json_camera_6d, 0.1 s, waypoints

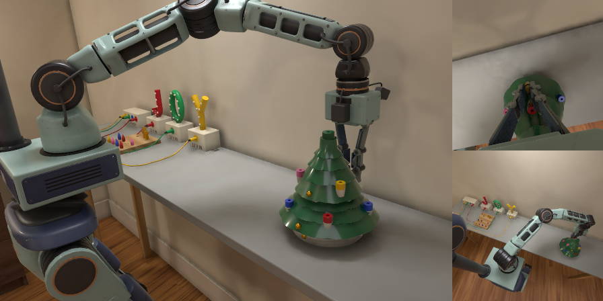R 273 51 822, 8 94 32, 64 19 -75, 14. Base. Camera 438, -8 -94 -32
{"arm": {"position": [0.273, 0.051, 0.822], "rotation": [0.766, -0.266, 0.585, 0.637, 0.194, -0.746], "gripper": 0.014}, "base": [0.000, 0.000, 0.000]}

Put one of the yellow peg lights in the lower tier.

{"arm": {"position": [0.273, 0.051, 0.822], "rotation": [0.766, -0.266, 0.585, 0.637, 0.194, -0.746], "gripper": 0.024}, "base": [0.000, 0.000, 0.000]}
